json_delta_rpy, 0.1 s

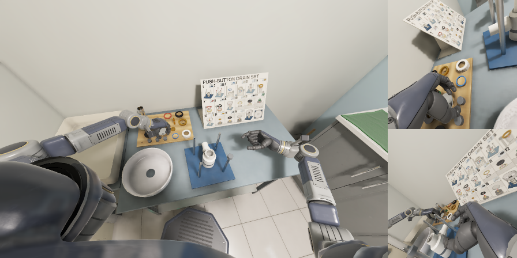R 478 -147 155, -42 89 -14, 90 43 0, 27, tips 15 17 124, 15 76 125, 6 44 74, -10 41 66, -21 39 60. L 491 287 58, 0 0 -100, -85 53 0, 34, tips 15 -23 124, 24 -71 125, 6 -71 125, -10 -40 66, -21 -40 60. Base. Head 13 52. Camera 107 18 663, 60 14 -79, 23 -97 0

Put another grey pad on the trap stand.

{}
